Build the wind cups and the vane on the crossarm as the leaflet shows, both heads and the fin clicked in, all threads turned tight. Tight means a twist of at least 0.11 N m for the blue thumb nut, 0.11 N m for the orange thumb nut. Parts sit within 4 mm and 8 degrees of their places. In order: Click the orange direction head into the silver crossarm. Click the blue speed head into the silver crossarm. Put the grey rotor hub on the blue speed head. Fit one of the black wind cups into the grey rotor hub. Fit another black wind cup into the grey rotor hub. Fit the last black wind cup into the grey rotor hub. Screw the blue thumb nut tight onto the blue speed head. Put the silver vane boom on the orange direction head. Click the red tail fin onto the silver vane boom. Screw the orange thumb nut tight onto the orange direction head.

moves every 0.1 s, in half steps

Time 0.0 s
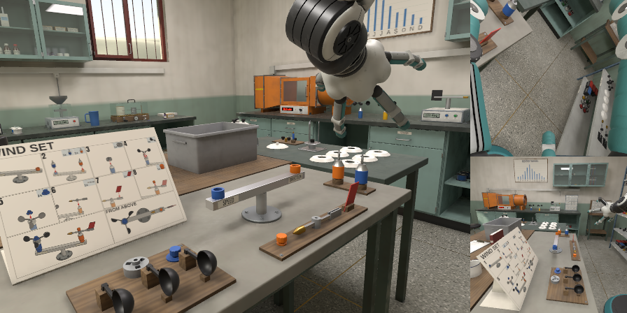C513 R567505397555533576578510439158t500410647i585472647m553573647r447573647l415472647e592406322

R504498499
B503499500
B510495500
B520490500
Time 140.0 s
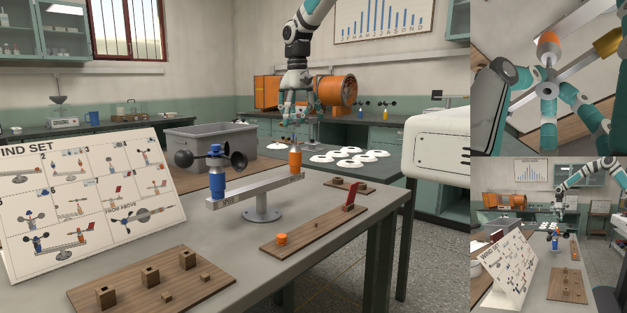C513 R553528491500600500433500574017t500484646i591471645m509513646r490514646l411471645e592416410

R500514513
R501516502
hold
Ri499500500r508484490
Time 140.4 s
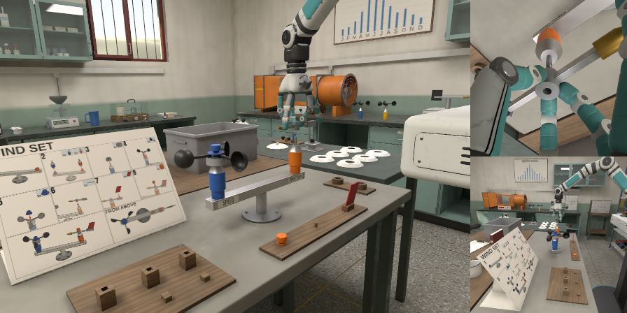C513 R553530493500600500433500574017t500484646i590471645m509513646r490514646l411471645e591418412

hold
hold
R499504498501500498500
R497512497505502494500
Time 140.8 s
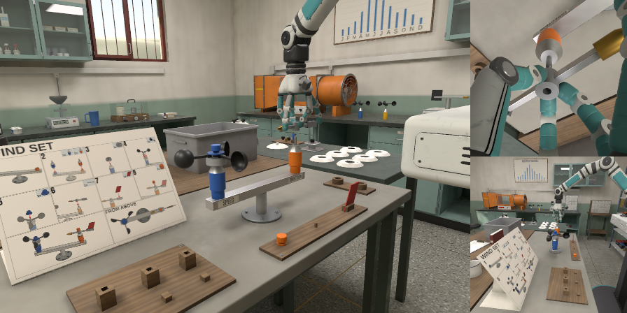C513 R553531492501600501433500574017t500483646i589471645m509513646r489514646l411471645e591418412

R499518496505502494500
R501522498
R504528499499500498500
R502532499
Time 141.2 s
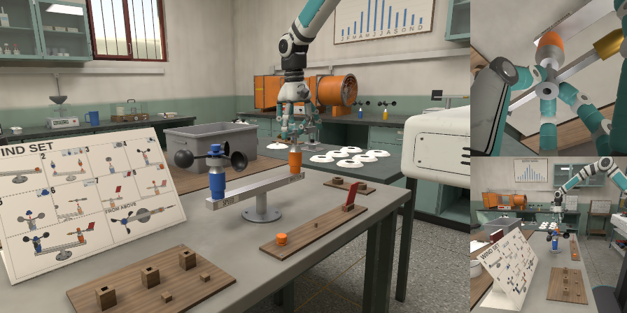C513 R553536492504600502434501575017t500483646i589471645m509513646r489514646l411471645e589420413

R502532499
R501528498
R501516498
Rt500519488m492486491
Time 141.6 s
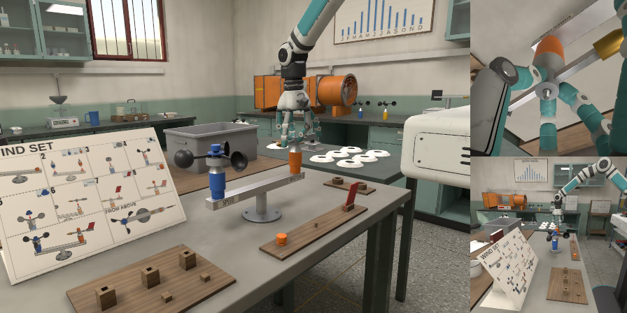C513 R552542492504600502434501575017t500484646i589471645m509513646r489514646l411471645e588422415

hold
hold
R502500499t500512493m494491495r506489494
Rt500503499m499498499r501497499
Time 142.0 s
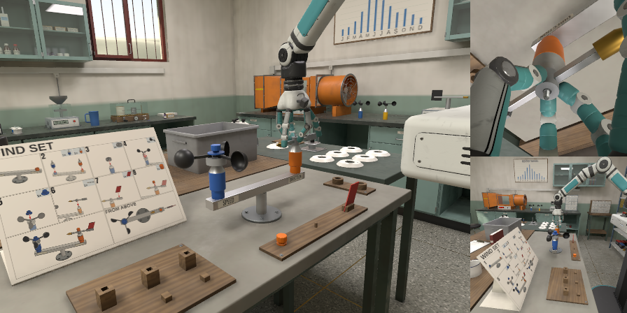C513 R552542492504600502434501575018t500483646i589471645m509513646r489514646l411471645e588422415

Rt500499500m500501500r499500500
Rr500501500
Rt500499499m500500499r500501499
Rm501501499r499501499
Rt500497500i502500499m503503500r498503500l498499499
Rt500493500i510497495m506507500r496505500l490497495
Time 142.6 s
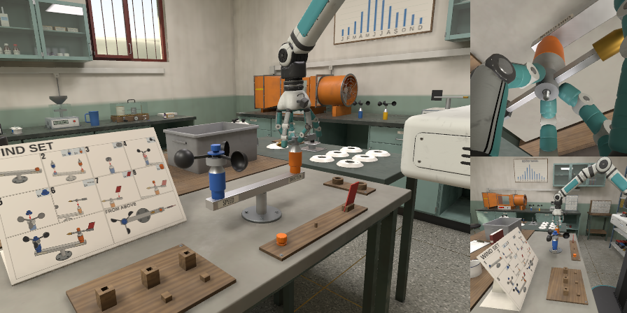C513 R552543492504600502434501575023t500480646i589471645m511515645r488517646l411471645e588423415

Rt500493501i513496492m505506501l484495491
Rt500496501i516495490m503504501r498503501
R501494498t500502501i516495488m499499501r501499501l485495488
R503482497t500505500i512496491m498497500r502497500
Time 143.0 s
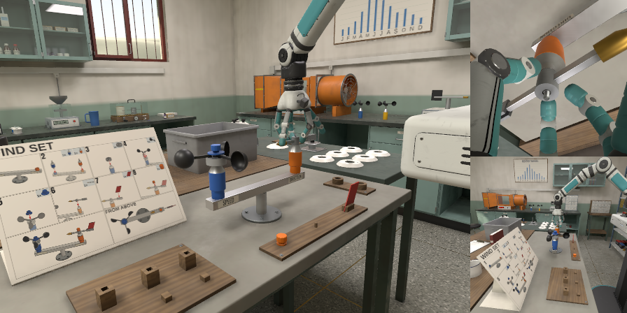C513 R552542492504600502434501575035t500475647i606466635m515521646r485521647l395466635e588422415

R505466496506500505500t500506500m497496500r503496500
R514444492522500512500m497496500r503496500
R527438479537500518500t500504498i499500501m498497499r502497499l499499500
R549458462541500519500t500501500i499500500m500499500r501500500l499499500
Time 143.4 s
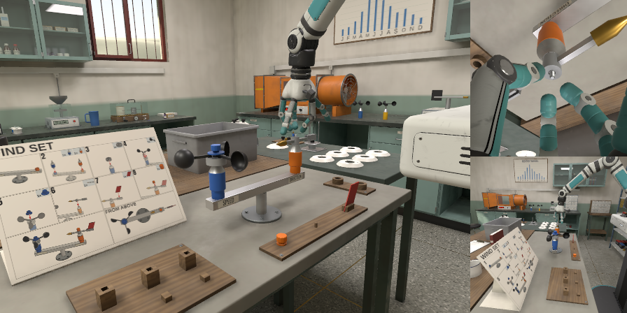C513 R555532491496598518434484574024t500481646i613463629m512516646r488516647l387464629e594412404

R567492452534500515500t500502499m499499499r501499499
R577526445519498507500t500507497i498501502m496494497r504494497l503501503
R585552443500500500500t500514493i496502504m492490494r507489494l506502505
R584566445481500491500t500512493i494502505r507490494l507503506
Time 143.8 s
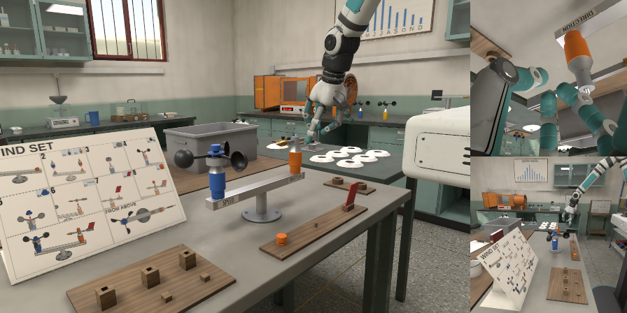C513 R571536479490594532435469570010t500488643i611464631m508511644r492511644l389464631e603404393

R579572449465500488500t500493504i502499498m503504503r497504503l498499498
R570582454454500487500
R558590464457500488500t500489506
R537592476475500493500
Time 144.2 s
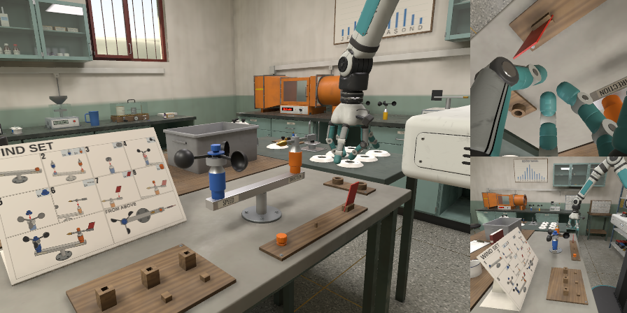C513 R586555469498600503434497575019t500482646i612464630m511514646r489514646l388463630e603411407

R519582486l499500499
R506556494
R503532497
R501514498
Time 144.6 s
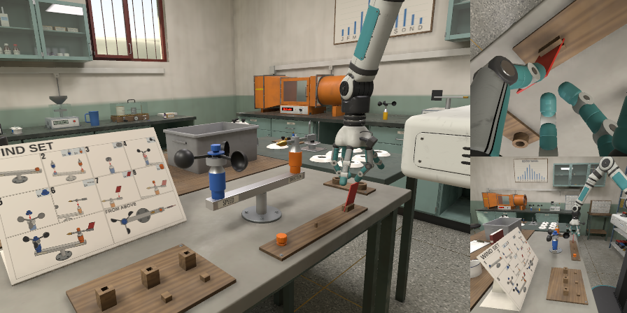C513 R589568467499600499434500575021t500481647i612463629m511515646r489515647l387463629e602419416

hold
hold
hold
hold
R500512500
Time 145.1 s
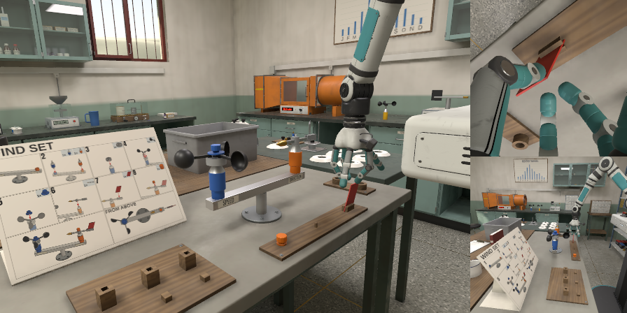C513 R589569467499600500434500575021t500481647i612463629m511515646r489515647l387463629e602419416

R500528500499502498500
R501546498
R501556498
R502546499
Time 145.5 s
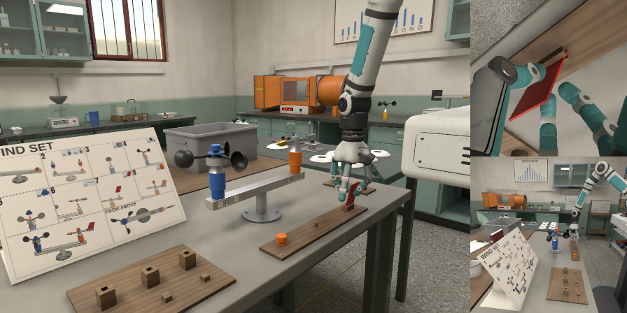C513 R589580467500600499434501575021t500481647i612463629m511515646r489515647l387463629e600425423

R502530499t500502500m499499500r501499500
R501514498t500506500m497496500r503496500
hold
Rt500506500m497496500r503496500
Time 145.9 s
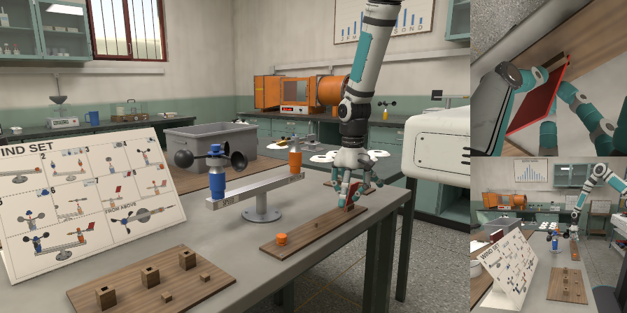C513 R589583467500600499434501575013t500486647i612463629m509512647r491512647l387463629e599428425

Rt500506500m497496500r503496500
Rt500506500m497496500r503496500
Rt500506500m497496500r504496500
Rt500505500m496495500r504495500
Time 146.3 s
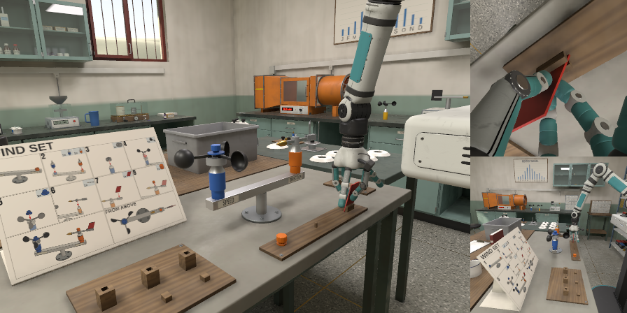C513 R589583467500600499434501575004t500492648i612463629m507509648r493509648l387463629e599428425

Rt500508495m495494496r505493496l501500501
Rt500524481i496502504m486482484r514482484l504502504
Rt500536465i494502505m479473470r521473470l506502505
Rt500538461i494502505m478471467r522471466l506502505
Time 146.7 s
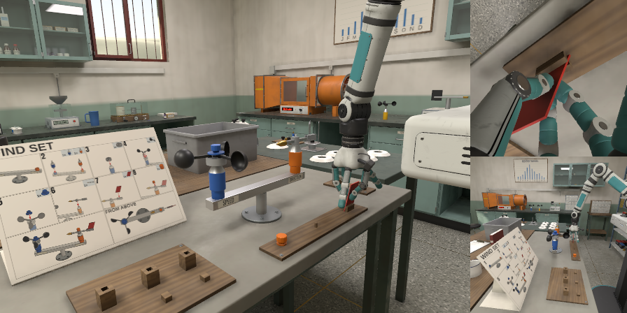C513 R589583467500600499434501575000t500495646i608465633m505507646r495507647l392465633e599428425

R501496498t500537463i494502505l506502505
R501484498t500536464i494502505r521471468l506502505
R500468500i494502505l506502505
R498440507505500503500i494502504l506502504
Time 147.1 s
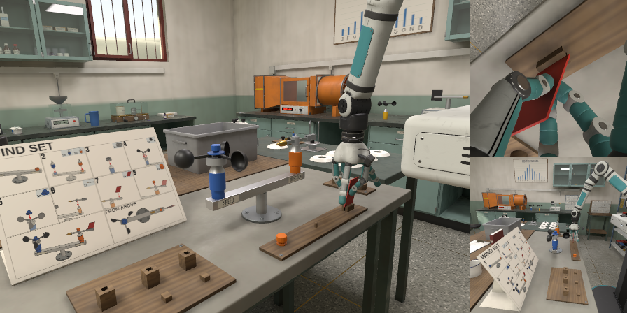C513 R588578467500600500434500575000t500495645i602467638m505507646r495507646l398467638e600426423

R496416516509500508500i494502504l505502503
R491400534515498514500
R484396551522498523500i495502503l505501503
R479398563525498528500l506502503
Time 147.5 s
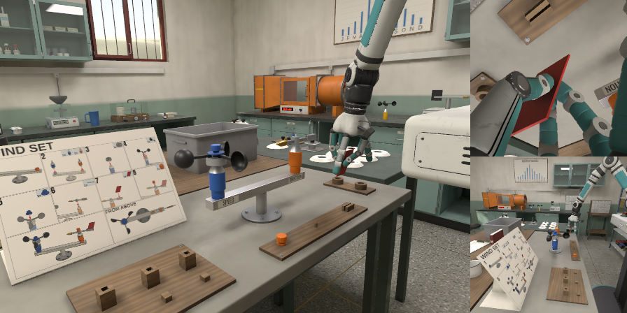C513 R585556477486598513435481573000t500495645i596469642m505507646r495507646l404469642e605414411

R479404569528496529500
R478412572530496529500i497501502
R477416570530498531500i497501501l504501502
R479422567530498531500
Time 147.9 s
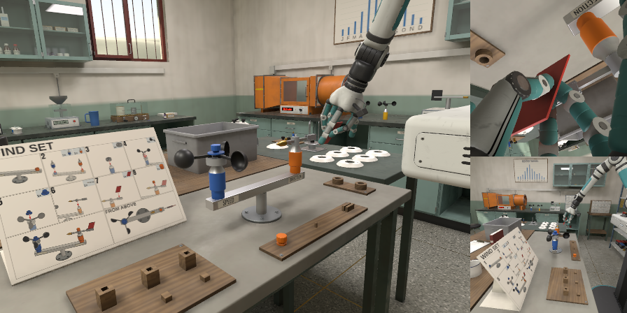C513 R579537493465588533441452565000t500495645i592471644m505507646r495507646l409471644e610408403

R479430567530498529500
R481448560527498525500i497500501
R485472548523498522500
R492496530517498514500
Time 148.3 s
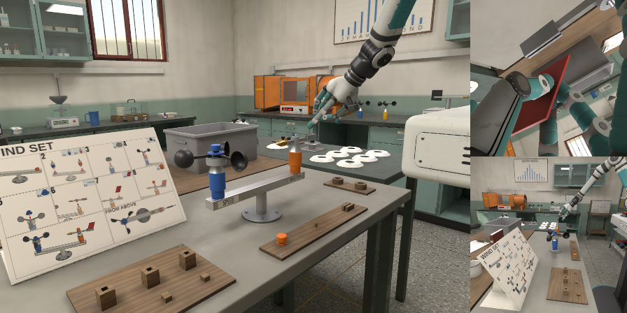C513 R575528506450573547450431553000t500495645i589471645m505507646r495507646l411471645e612409404

R498514513508500506500
R501514502
R501506498
hold
